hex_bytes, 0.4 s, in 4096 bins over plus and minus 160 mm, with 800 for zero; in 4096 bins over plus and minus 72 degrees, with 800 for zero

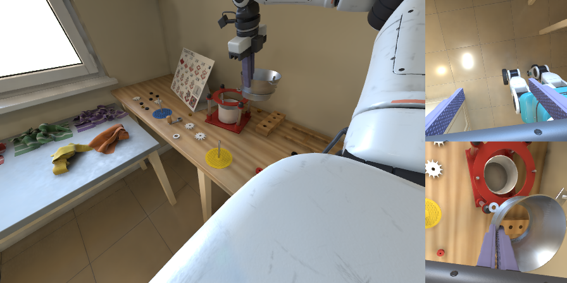R 140 210 560, 22 96 20, 71 -29 65, 4. L -323 158 -146, 0 100 0, 70 0 72, 128. Base. Head -46 43. Camera 466, 0 68 73, 100 0 0

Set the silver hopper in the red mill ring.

AA980379D7F88F052AFFF800800800800800800000800800800800800
